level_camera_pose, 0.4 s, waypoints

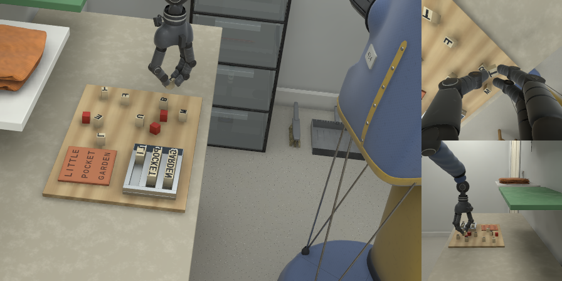R -18 1049 1645, 1 100 0, 82 0 57, 11, tips 0 -17 176, 15 20 178, -15 13 176. Base. Camera 1148, 5 61 79, 100 -9 0
R496762661501600500582500557011t500500500i500500500m500500500 B500500500

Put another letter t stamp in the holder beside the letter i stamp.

R488762632508600500598492520000t500505498i500491498m500501500
